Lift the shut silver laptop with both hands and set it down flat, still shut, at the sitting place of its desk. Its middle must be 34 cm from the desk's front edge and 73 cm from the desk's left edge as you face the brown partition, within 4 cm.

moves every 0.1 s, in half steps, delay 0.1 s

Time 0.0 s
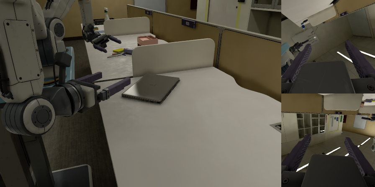C525 R478548390549509586413496550080e438474361 L465559527559509420578466553080e423481567

hold
R502502509499496496500 L502502500502500500500
R507508524496488491500 L506508501506502499500
R514514546494478482500 L511514505514504501500
R522522567490468473500 L517522506520506501500
R527530586488460464500 L521528507526508502500
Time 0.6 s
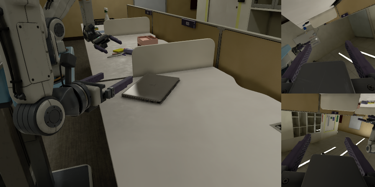C525 R479550395543508590410503543080e441475361 L466561527558512419578464551080e423481567

R532536600485452458500 L525534508530508503500
R535538609484448453500 L528538511534510504500
R536540611485446451500 L530538513534510504500
R536542611485446451500 L530538513534510502500
R536544611485446451500 L528538513534510502500
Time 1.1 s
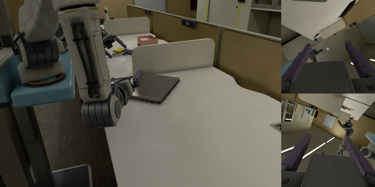C525 R486557415513509599406534510080e461481367 L471568529552531420582456536080e427478562

R536544609483444451500 L528538513536510502500
R537544609483444451500 L528538513536510502500
R537546607483446451500 L530538513536510502500
R537546607485446451500 L530538513534510502500
R539546606485446451500 L529538515534510504500
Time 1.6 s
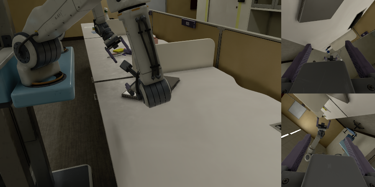C525 R494566437480522595427562470080e479484386 L477575532546550427585450519080e431475557

R539548606485446451500 L527538515534510504500
R542548604483446451500 L527536515536510502500
R542548604483446451500 L529536515536510502500
R544548603483446451500 L529536515534510502500
R545548601485446451500 L529536515534510502500
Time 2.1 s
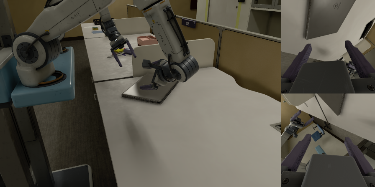C525 R502576458456543579469575442080e488487409 L483583535540568438586449500080e436474551

R547548601485446451500 L529536515534510502500
R547548601485446451500 L529536517536510502500
R548548601483446449500 L529536517536508502500
R550548602483446449500 L529534517534508502500
R553548600483446449500 L529534517534510504500
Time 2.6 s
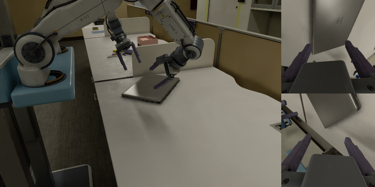C525 R511585478449567553519570431080e491492431 L489590538535581454586453482080e441473546

R553548600485446451500 L529534517534510504500
R555546601485446451500 L529534517534510504500
R555546601485446451500 L529534517536510502500
R554542597484450453500 L529532517534510502500
R548538587487454458500 L525528514531508501500
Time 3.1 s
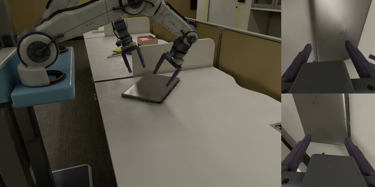C525 R522595498460588527565548441080e490503450 L494597541531591472585461466080e446474541

R541530571490462465500 L522522513524506501500
R531522554492472473500 L516516510518504502500
R521514534494482482500 L511510507512504501500
R511508517
hold
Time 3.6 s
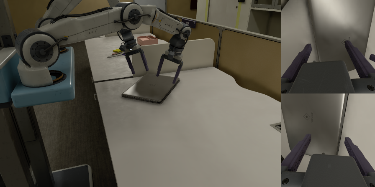C525 R529600511474596513585528455080e487517463 L498601543529594485584467457080e450476537

R502500502
hold
hold
R500516500 L498516500
R498532500 L500532500
R496552501 L500552498
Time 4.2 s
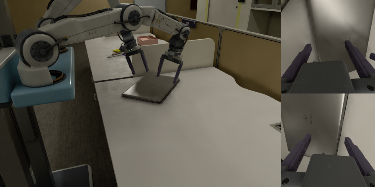C525 R529602511476596512585527456080e487518463 L498602543529595485584467456080e451476537

R495560503 L502560498
R493560505 L505558497
R493552505 L509550496
R488534506 L512534492
R484520509 L516522491
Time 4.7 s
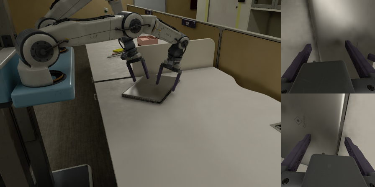C525 R528613512475596512585528456080e487525464 L499613543529595485584468456080e456484540

R481510512 L519510490
R478504514 L519504488
R483502512 L517500488
R486500509 L517500489
L514500491
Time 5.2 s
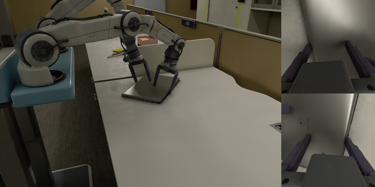C525 R525615514476596512585527456080e486524466 L502615541528595486584469456080e459487538

hold
hold
R490498508
hold
hold
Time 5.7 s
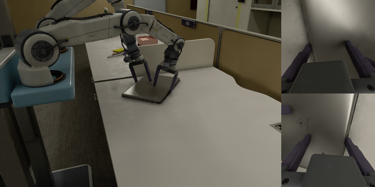C525 R525615514477597512586526455080e486523466 L502616541527595487584470456080e460487537

R490492508 L512490492
R490482508 L512482492
R490468508 L512468492
R490452510 L514450493
R490440510 L512436494
R490432510 L512430494
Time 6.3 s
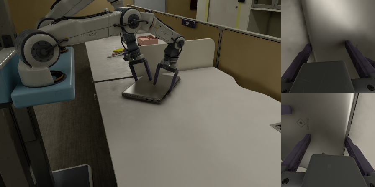C525 R525612513477597511585526455080e486520466 L502613541527595486584470456080e458485537

R489434512 L510432494
R489442512 L510440494
R487460511 L510458494
hold
hold
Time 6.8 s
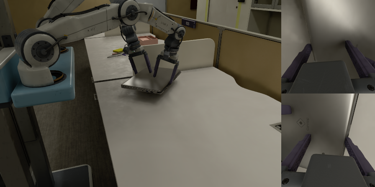C525 R525601513477597511585526455080e484513465 L502602541528595486584469456080e453477534

L510488492
hold
hold
R492494498503500503500 L515490481497500497500
R496494481503502503500 L522490466497502497500
R502492455503506503500 L530490441497506497500
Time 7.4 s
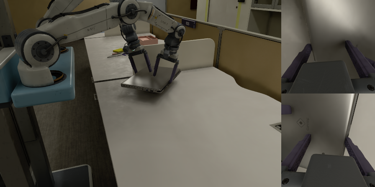C525 R525600513477597511585526455080e484512465 L502602541527595486584469456080e453477534

R508494430503508503500 L539490421497510495500
R514492405503512503500 L547490396495512495500
R518494385503514503500 L555488377495514495500
R521494372503516503500 L560488364495516493500
R523494366503516503500 L561486358494516492500
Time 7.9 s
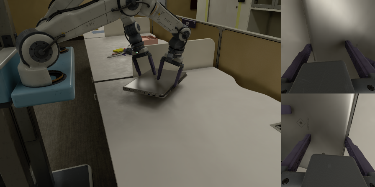C525 R529600497478597513582525449080e487503456 L508602526527595484581468450080e456477526

R525494366503516503500 L562486356494516492500
R525494366503516503500 L562486356492518492500
R525494364503516503500 L562486356492518492500
R525494364503516503500 L562486354490518490500
R523494364503516503500 L560484354490518490500
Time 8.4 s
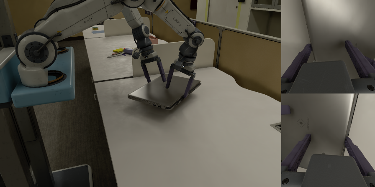C525 R536600468480597516575526440080e491496440 L519601500528594478573465441080e461480511

R525496364502516502500 L561484352490518490500
R525494364502516502500 L563484352490518491500
R525496364502516502500 L563484350492518492500
R525496364503516503500 L563484350492516492500
R527496363503516503500 L561484350492516492500
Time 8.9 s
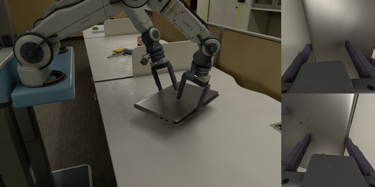C525 R542600439482597518567526431080e494496423 L529601473528591471564459434080e465485498

R527496365503516503500 L562484348491516494500
R527496365503518503500 L564484348491518494500
R527496365504518501500 L564486348493518494500
R527498367504518501500 L562488348493518494500
R525512372504516501500 L558502353495516495500
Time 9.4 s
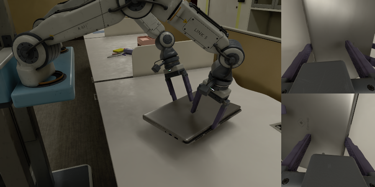C525 R549600410484597521558526423080e496502406 L540600445526590465554456428080e469497485

R525528383504514501500 L554518363495514495500
R518550412503510503500 L544540391495510497500
R511564443 L532554421495506497500
R504560474502504500500 L519550451495504497500
R500548492 L511538470
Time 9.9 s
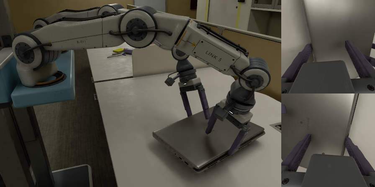C525 R554607387486596522550526418080e498518393 L549607423523590462547456423080e473521474

R500532502502500500500 L508520481
R498520508 L507510487
hold
R498502510504498501500
L505498489495498497500
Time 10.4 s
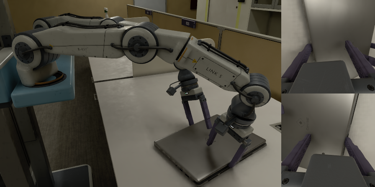C525 R555615385486597522549526417080e498526392 L550614420523590462545456423080e473530473

hold
hold
hold
hold
R504498501 L500498500
R509496490 L494494509
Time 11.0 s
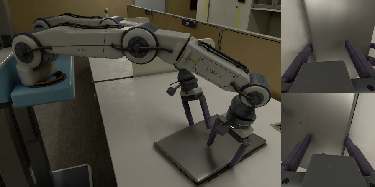C525 R555615385486597522549526417080e498526392 L550614420523590462545455423080e473530473

R515486481 L487486520
R515472473 L483474529
R507448477 L478446532
R496422483 L474420531498500498500
R479398485 L461398534497500495500
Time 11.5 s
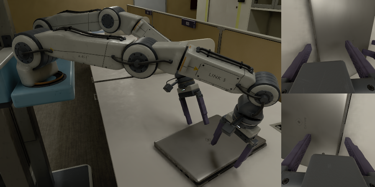C525 R557611382486596523550527418080e498535390 L547610424524588460545453424080e473519475

R462388485 L445388541495500493500
R446392484 L430392545492500488500
R438404484 L421402550493500486500
R440426484 L426426545492500488500
R449446488 L438448537496500491500
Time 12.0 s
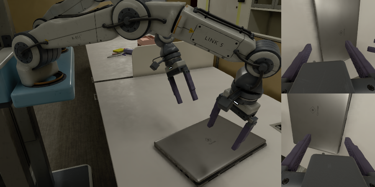C525 R550591378486596523550527418080e493508389 L537589431530585456542447426080e464490481

R467468492 L460470524
R482484496 L478486514498500498500
hold
hold
hold
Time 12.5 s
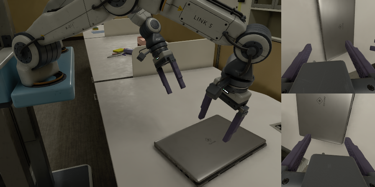C525 R543584377486596523550527418080e489497388 L529582436534582454540444428080e457480485

hold
hold
hold
hold
hold
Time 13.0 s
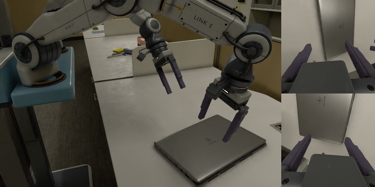C525 R543584377486596523550527418080e489497388 L529582436534582454540444428080e457480485

hold
hold
hold
hold
hold
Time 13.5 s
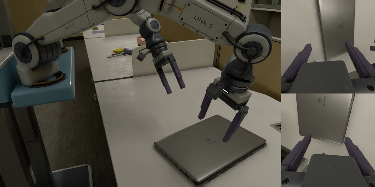C525 R543584377486596523550527418080e489497388 L529582436534582454540444428080e457480485

done
